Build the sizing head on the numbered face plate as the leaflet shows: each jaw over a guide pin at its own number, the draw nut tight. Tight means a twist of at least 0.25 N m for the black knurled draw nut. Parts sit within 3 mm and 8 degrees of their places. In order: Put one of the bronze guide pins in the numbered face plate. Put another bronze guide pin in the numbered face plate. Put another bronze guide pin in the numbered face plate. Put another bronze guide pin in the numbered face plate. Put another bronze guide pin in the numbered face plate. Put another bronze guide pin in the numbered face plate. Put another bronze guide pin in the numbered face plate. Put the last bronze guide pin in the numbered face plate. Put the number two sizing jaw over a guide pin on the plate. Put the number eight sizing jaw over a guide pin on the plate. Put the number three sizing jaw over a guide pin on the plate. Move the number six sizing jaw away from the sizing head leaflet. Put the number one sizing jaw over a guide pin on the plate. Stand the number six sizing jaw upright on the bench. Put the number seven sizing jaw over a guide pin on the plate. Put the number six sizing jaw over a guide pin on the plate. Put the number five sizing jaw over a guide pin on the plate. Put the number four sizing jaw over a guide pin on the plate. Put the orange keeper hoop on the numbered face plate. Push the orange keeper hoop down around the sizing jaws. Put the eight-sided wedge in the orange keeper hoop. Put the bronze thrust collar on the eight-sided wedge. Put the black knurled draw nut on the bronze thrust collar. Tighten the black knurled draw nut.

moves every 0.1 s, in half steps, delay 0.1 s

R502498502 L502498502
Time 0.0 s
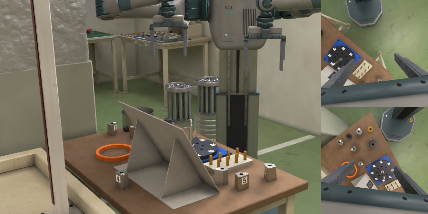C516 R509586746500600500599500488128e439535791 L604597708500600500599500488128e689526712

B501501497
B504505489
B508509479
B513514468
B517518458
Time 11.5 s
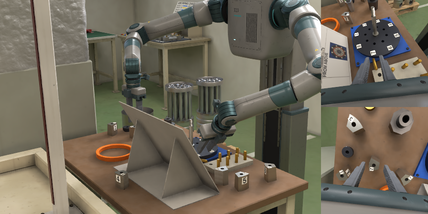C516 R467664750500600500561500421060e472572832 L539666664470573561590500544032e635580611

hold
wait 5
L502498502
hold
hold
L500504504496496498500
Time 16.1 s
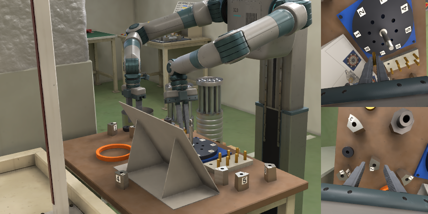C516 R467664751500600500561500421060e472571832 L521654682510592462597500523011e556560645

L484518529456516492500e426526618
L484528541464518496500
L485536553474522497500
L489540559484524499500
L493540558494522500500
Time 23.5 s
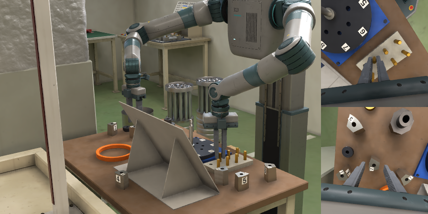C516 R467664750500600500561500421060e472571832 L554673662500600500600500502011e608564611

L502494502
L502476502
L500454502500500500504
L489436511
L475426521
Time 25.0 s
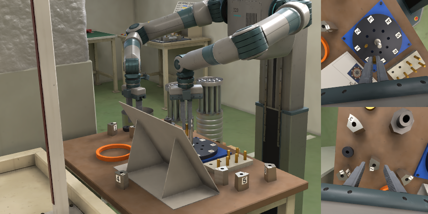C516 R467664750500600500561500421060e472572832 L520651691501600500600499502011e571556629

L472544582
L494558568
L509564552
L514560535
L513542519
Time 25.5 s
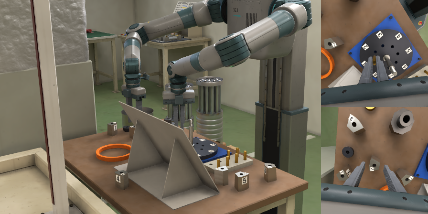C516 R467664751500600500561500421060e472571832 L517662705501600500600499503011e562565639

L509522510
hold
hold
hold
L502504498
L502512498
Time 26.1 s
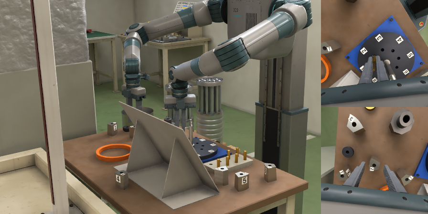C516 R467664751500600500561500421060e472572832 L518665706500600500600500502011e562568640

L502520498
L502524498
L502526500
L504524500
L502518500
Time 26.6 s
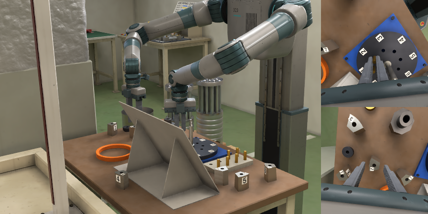C516 R467664751500600500561500421060e472572832 L518670706500600500600500502011e562571641

L502508498500500500515
hold
hold
hold
L504496500
L504476500
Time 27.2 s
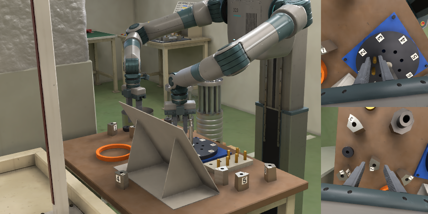C516 R467664751500600500561500421060e472572832 L518672706501600500600499502026e563572641

L504454502
L513442509
L527444519
L551452523
L575460520e511478481
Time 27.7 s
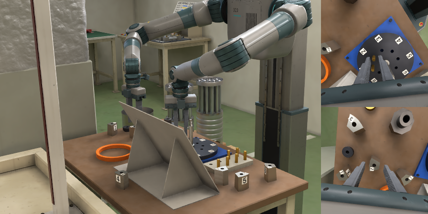C516 R467664751500600500561500421060e472572832 L521662708500600500600500502026e562566639

L598468507
L612476488500502500503
L610484460
L603490436
L592496413
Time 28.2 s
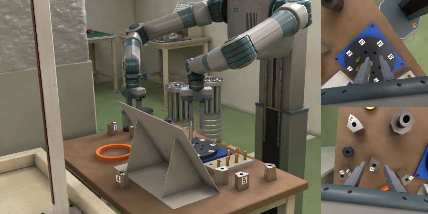C516 R467664751500600500561500421060e472571832 L539658706500600500600500502029e572564630

L583500399e606476420
L574506390
L570512386500498498500
L566522388
L560530393
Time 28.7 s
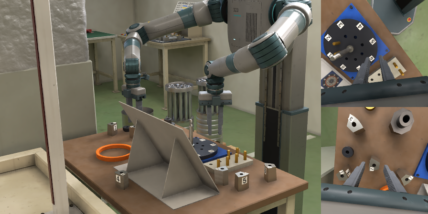C516 R467664750500600500561500421060e472571832 L555659685500600500600500502029e596560614

L551532409e596492463
L540530428e573494474
L526518457e543496486
Le520496493
L506502494
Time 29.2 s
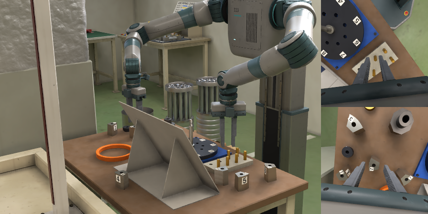C516 R467664750500600500561500421060e472571832 L564664669500600501600500502029e611559609

hold
hold
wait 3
L500498502
hold
hold
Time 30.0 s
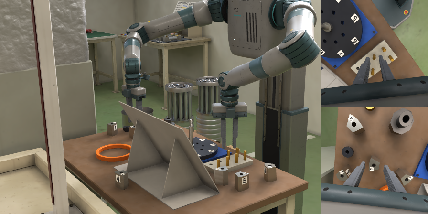C516 R467664750500600500561500421060e472571832 L564665669501600500600499502029e610559609

hold
L502516502
L502532502500500502500
L502544502
L502544500
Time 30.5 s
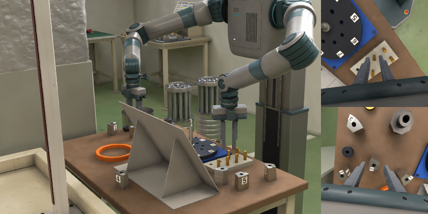C516 R467664750500600500561500421060e472571832 L564670669500600500600500502029e610562610

L502532500
hold
hold
L502500502500500500478
hold
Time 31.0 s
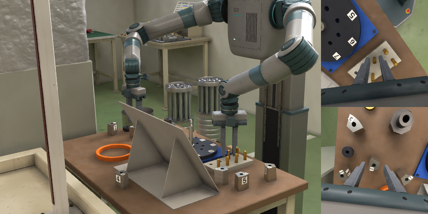C516 R467664750500600500561500421060e472571832 L564673669500600500600500502026e610565610

hold
hold
L502494500
L502476500
L500454502500500500504
L493436514e486464497
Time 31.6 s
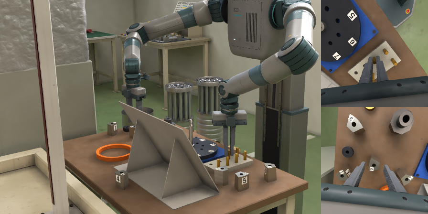C516 R467664750500600500561500421060e472571832 L564671669500600500600500502011e611563610

L484426531e468462502
L471424558e439468513
L458424576e413474527
L447434595e390480540
L439448605e377490555
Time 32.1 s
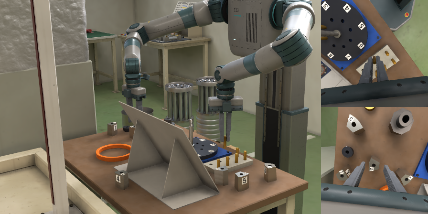C516 R467664750500600500561500421060e472572832 L558657678500600500600500502011e598557613

L436470612e375508565
L432492614e376518575
L428516610
L423534600
L418548582500500502500
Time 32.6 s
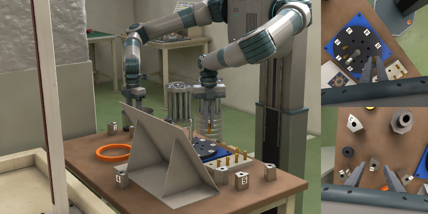C516 R467664751500600500561500421060e472571832 L543655702501600500600499502011e573561628

L413556565
L420552544
L433544528
L459528514
hold
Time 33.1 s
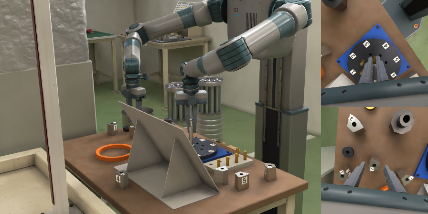C516 R467664751500600500561500421060e472571832 L528664711501600500600499502011e563568640

hold
hold
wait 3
L502498498
L504498496
hold
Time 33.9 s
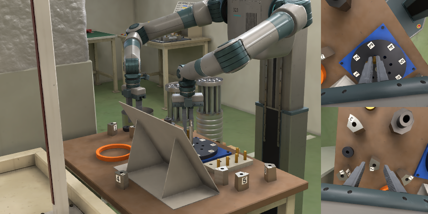C516 R467664751500600500561500421060e472571832 L526665711500600500600500502011e562569640

hold
hold
L502498500
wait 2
L502504500
L502512502
L502520502
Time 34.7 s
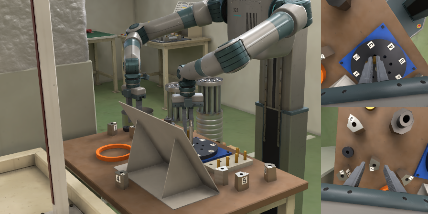C516 R467664751500600500561500421060e472571832 L526666711500600500600500502011e563569640

L502524500
L504526500
L504526498
hold
L502508500500500500515
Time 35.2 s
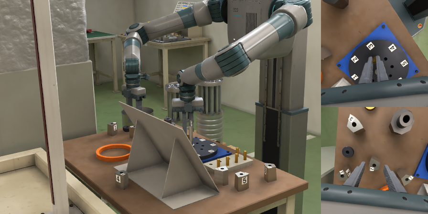C516 R467664751500600500561500421060e472571832 L526671711500600500600500502011e563573641

L502502500
hold
hold
L502494500
L502474500e496482496
L504454500e495466490
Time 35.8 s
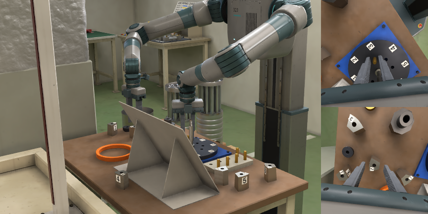C516 R467664751500600500561500421060e472571832 L526671711500600500600500502026e563572641

L516444497
L534444492
L563452483
L587458471500500500503
L602468453
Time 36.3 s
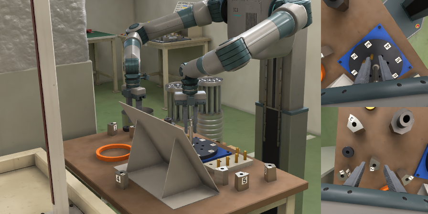C516 R467664751500600500561500421060e472571832 L534660709500600500600500502029e566566635

L609478436
L606488420e594478421
L604496412
L599502409
L597508407
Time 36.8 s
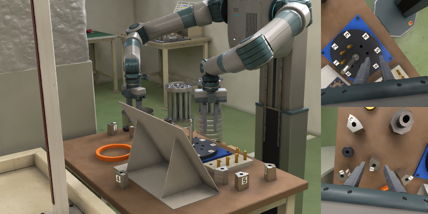C516 R467664750500600500561500421060e472571832 L553658695499600500600501502029e586562620

L595518409
L588528413e623492447
L574532426e602494463
L559530443
L536520464
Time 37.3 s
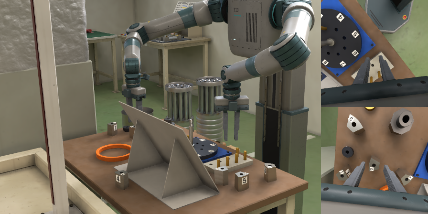C516 R467664750500600500561500421060e472571832 L571663677500600500600500502029e609561610

hold
hold
L504500500
hold
hold
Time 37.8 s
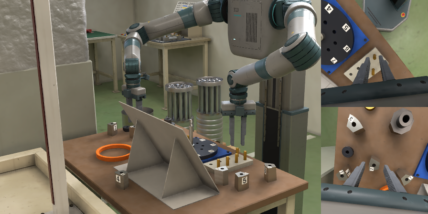C516 R467664750500600500561500421060e472571832 L573665675500600500600500502029e613561609

hold
hold
L500498502
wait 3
L502516502
L502532500
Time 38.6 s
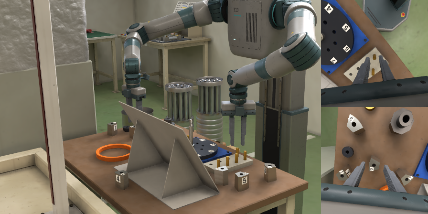C516 R467664750500600500561500421060e472571832 L573665675500600500600500502029e612562609

L502546500
L502544500
L502532502
hold
hold
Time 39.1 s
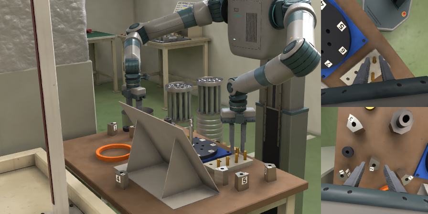C516 R467664750500600500561500421060e472571832 L573673675500600500600500502029e612567610

L502500502500500500478
hold
hold
hold
L502494500
L502474500
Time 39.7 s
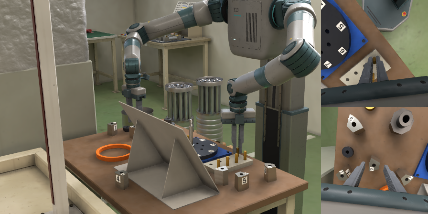C516 R467664750500600500561500421060e472571832 L573673675500600500600500502011e612567610

L498450504500500502504e498466492
L487432515
L473424527
L451420549
L431422566
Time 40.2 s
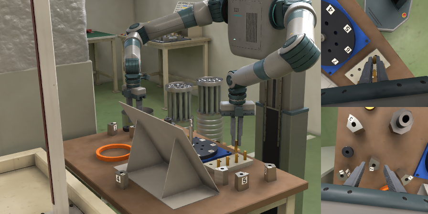C516 R467664750500600500561500421060e472571832 L569661678499600500600501502011e608560610

L418438578e376474545
L410460587e367486559
L407492591
L405520591
L409542589
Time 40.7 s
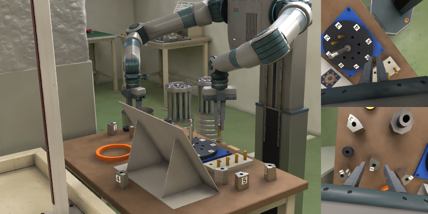C516 R467664750500600500561500421060e472571832 L551654695500600500600500502011e582559621

L416556583
L430554570
L445548555e445536559
L466530534e466520538
Le483508519
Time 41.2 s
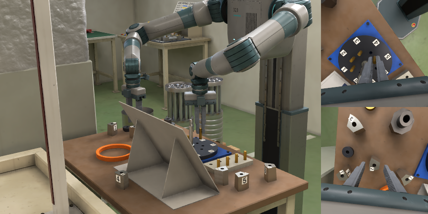C516 R467664751500600500561500421060e472571832 L537664708500600500600500502011e567568635

hold
L502500500
hold
hold
hold
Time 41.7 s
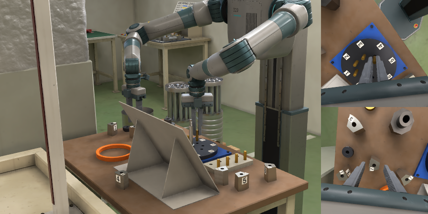C516 R467664751500600500561500421060e472571832 L536665709500600500600500502011e566568636

L502506500
L502512498
L504520498
L502524498
L502526500
L502526502500500500500
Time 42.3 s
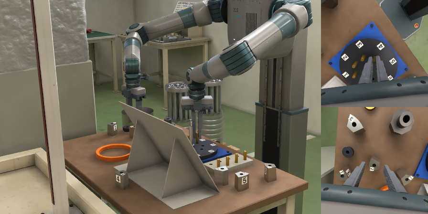C516 R467664751500600500561500421060e472571832 L536669709500600500600500502011e567571637

L502518500
L502510500500500500515
L502502500
hold
hold
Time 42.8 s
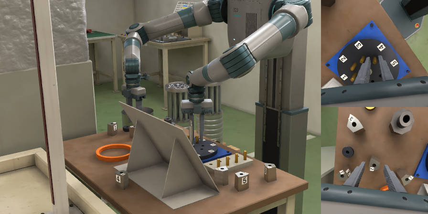C516 R467664751500600500561500421060e472571832 L536672709500600500600500502026e567573637

L504494500
L504474500
L506454498
L514444493
L529444484
L548452461
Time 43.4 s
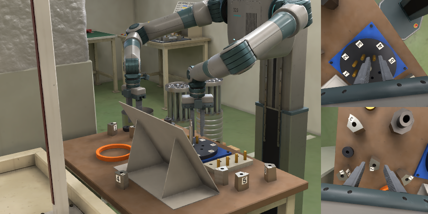C516 R467664751500600500561500421060e472571832 L538663708500600500600500502026e568568635

L565458436500500500503
L573470412e584462425
L577480398e602464420
L574488390e612462422
L572494388
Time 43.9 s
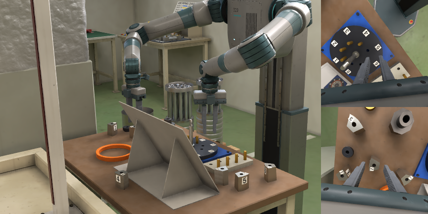C516 R467664750500600500561500421060e472571832 L551658692499600500600501502029e585561620

L572500384
L570508386
L568518388e626480453
L565528394e614482464
L555532409e595490475
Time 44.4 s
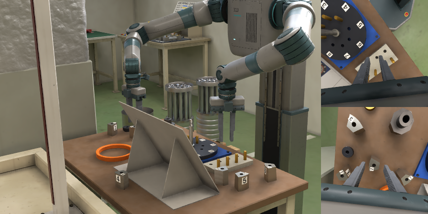C516 R467664750500600500561500421060e472571832 L566661667500600500600500502029e611556608

L542530430
L526520457
hold
hold
hold
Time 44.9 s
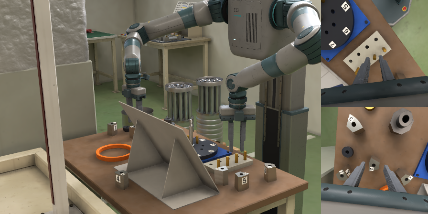C516 R467664750500600500561500421060e472572832 L570665659500600500600500502029e622555606

hold
L502516500
L502532500
L502544500
L502544502
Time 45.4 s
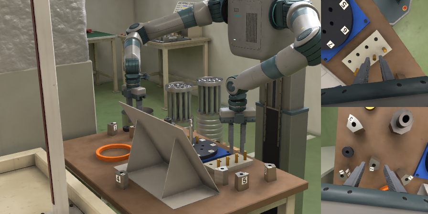C516 R467664750500600500561500421060e472572832 L570669659500600500600500502029e621558606

L502530502
hold
hold
L502500502500500500478
hold
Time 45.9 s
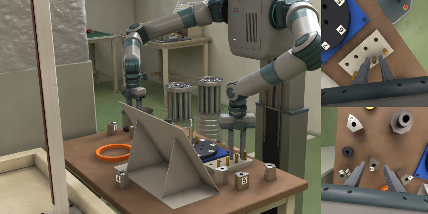C516 R467664750500600500561500421060e472572832 L570673659500600500600500502023e620561607

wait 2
L502496500
L502478500
L498454502500500500504
L488436509e490462497
L475428519e472458499
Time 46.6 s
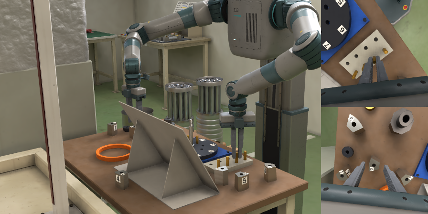C516 R467664750500600500561500421060e472571832 L570669659500600500600500502011e621558606

L452426533
L430426546
L413434555
L401448561
L395470566e378490543
